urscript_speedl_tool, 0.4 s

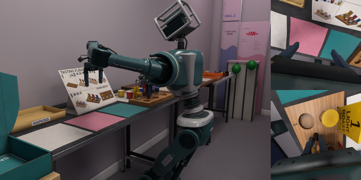R 100 358 1685, 0 100 0, -81 0 58, 19. L -240 220 1349, 0 100 0, 51 0 86, 110. Base. Camera 1263, 0 19 98, 100 0 0

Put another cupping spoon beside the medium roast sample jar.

speedl(in_tool([0.000, 0.000, 0.000, 0.00, 0.00, 0.00]), a=5) # right
rq_move(177) # right
speedl(in_tool([0.000, 0.000, 0.000, 0.00, 0.00, 0.00]), a=5) # left
rq_move(0) # left
set_base([0.000, 0.000, 0.000])
